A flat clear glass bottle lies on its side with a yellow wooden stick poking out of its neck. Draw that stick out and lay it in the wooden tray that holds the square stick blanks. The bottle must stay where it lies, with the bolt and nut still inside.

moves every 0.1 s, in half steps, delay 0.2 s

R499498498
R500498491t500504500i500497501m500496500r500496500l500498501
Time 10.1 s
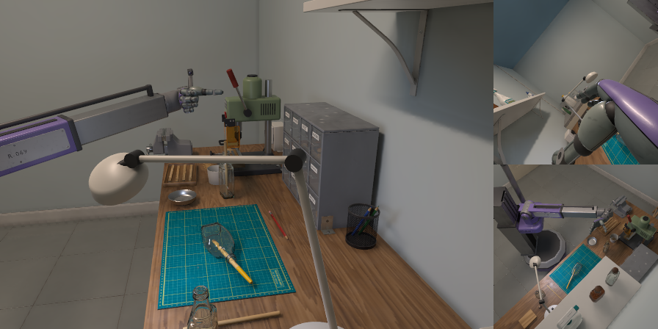C520 R471543527583489445444495417093t515490622i521603619m504605623r487605619l472601598e427557560

R500498482497498504500t500507500i500494502m500493500r500493500l500495503
R502498463495494507500t500510500i500491503m500490500r500490500l500493504
R505498446493490512500t500510500i500490503m500489500r500490500l500494503
R512498429486486518500t500511500i500489502m500489500r500489500l501493503
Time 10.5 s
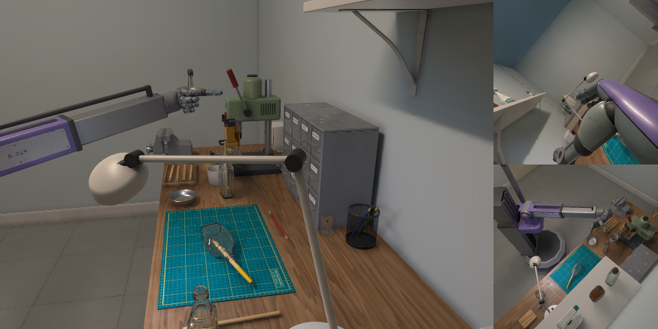C520 R472543524584490447446492416086t515497622i521598621m504598623r488598620l472597601e426557557

R519496421481482520500t500511500i500489501m500489500r500489500l501492503
R525494419477478522500t500510500i500489501m500489500r500489500l500491503
R527492422476478523500t500507500i500489500m500489500r500490500l500490503
R526490430473480522500t500506500i500489500m500489500r500489500l500490502
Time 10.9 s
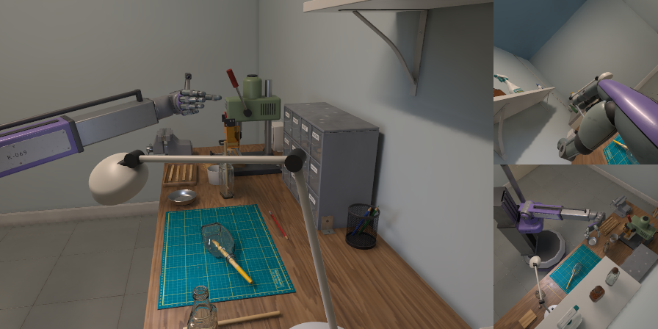C520 R476543510591496458459475413059t515510622i521584623m504585623r488585620l472587605e422558538

R526490438471480519500t500505500i500491500m500489500r500489500l500491502
R525490446470480517500t500506500i500493500m500489500r500489500l500491501
R523488451469480515500t500507500i500494500m500495500r500494500l500491501
R518488455469480515500t500508500i500495500m500496500r500496500
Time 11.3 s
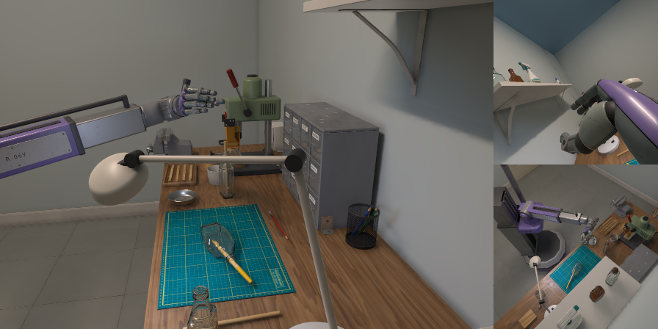C520 R482541497596503472476452415039t515517622i521572623m504571623r488571620l472576607e419560519

R516490461467482514500t500508500
R515492463466482512500t500505500i500498500
R514496469466484512500t500501500
R511498472466484512500t500506498i500496499m500498499
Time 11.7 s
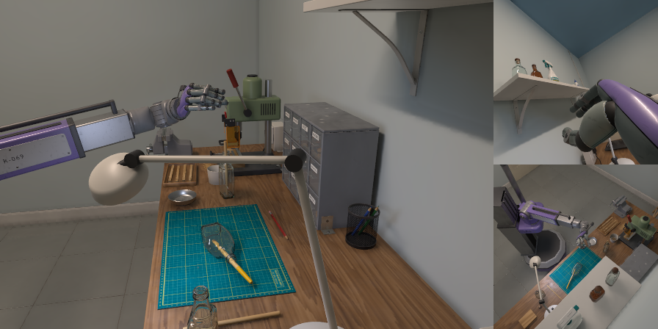C520 R486540489598508483493432427026t515526622i521567623m504567623r488567620l472569608e416561504

R508500476465484510500t500503500i500499500m500500499
R507502479465484510500t500502500i500501500m500501500
R506506481465484510500m500501500
R506510481466484512500i500501500
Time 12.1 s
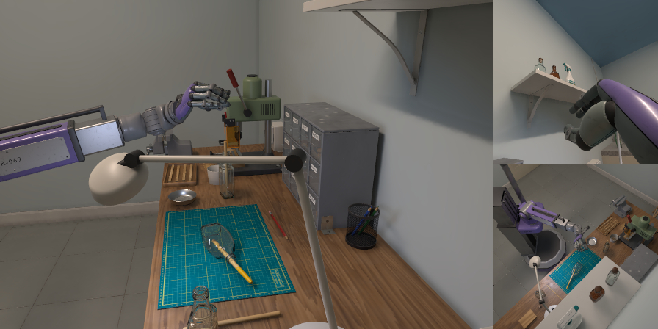C520 R488540485599513491507416446022t515529622i521566623m504566622r488567620l472569608e413562491

R505514482464486513500
R504518485464486513500
R504524485464486513500
R503528483467486514500
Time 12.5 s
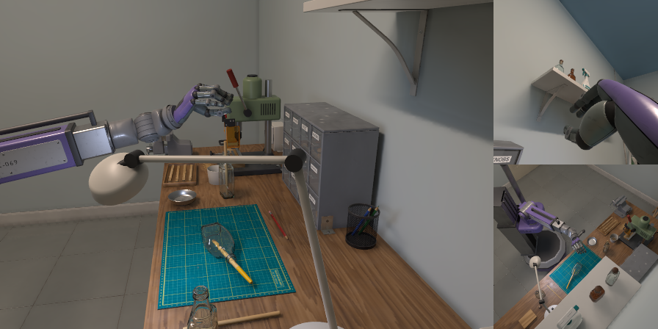C520 R489543482598521497519407470023t515529622i521567623m504567622r488567620l472569608e411563480

R501532484468488516500
R500538482466488517500
R501544479467488519500
R502548477468490520500
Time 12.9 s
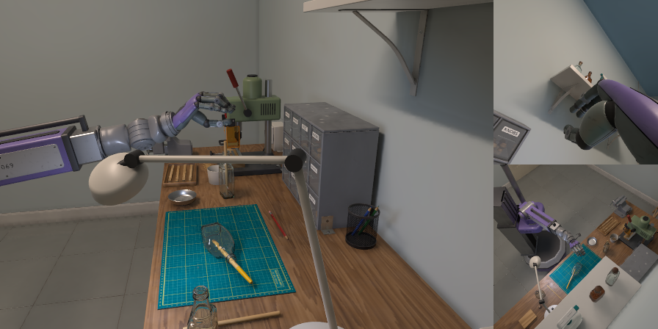C520 R490551478595531500531405496023t515529622i521567623m504567622r488567620l472569608e409565470

R501552475468490520500
R501556470469492522500
R502560468469492524500
R500564464470494526500
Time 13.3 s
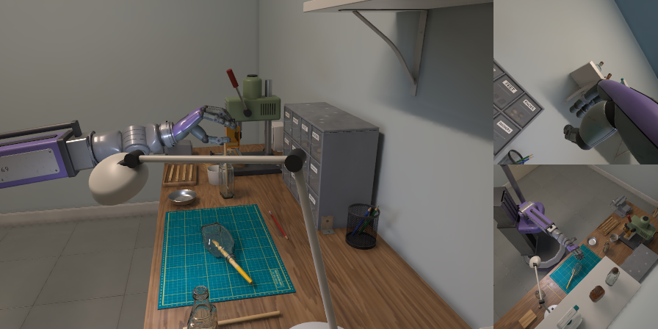C520 R490562473589545497544412520023t515529622i521567623m504567622r488567620l472569608e408566462

R499568458471494528500
R499570452472496529500
R500570446472498529500
R501570444475500530500
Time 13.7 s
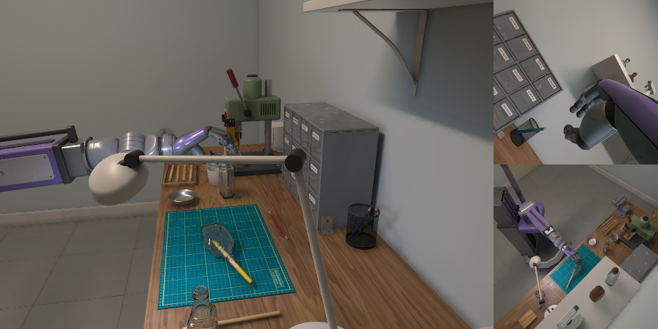C520 R490577465580559490558429539023t515529622i521567623m504567622r488567620l472569608e409568454

R500572442476500532500
R502572437476502534500
R505572433476504534500
R509570429478506533500
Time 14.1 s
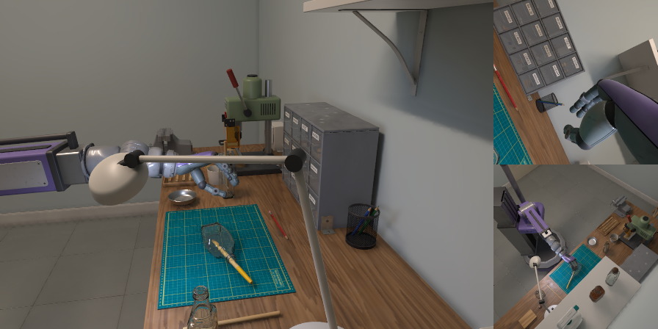C520 R490593452565573478571451550023t515529622i521567623m504567622r488567620l472569608e413570446

R513568427481506534500
R520560432484506530500
R525550443486506525500
R525536461490506516500
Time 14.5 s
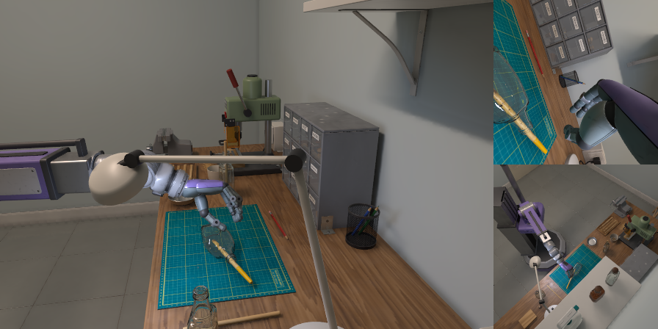C520 R492607437546582465582476552023t515529622i521567623m504567622r488567620l472569608e422572439

R520520477494504510500
R512508488496502506500
R505502496
hold
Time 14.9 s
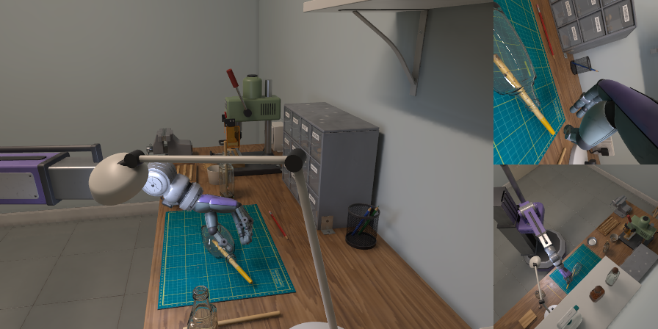C520 R496613430538584460585486551023t515529622i521567623m504567622r488567620l472569608e430574436

hold
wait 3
R499496503
hold
R498498501
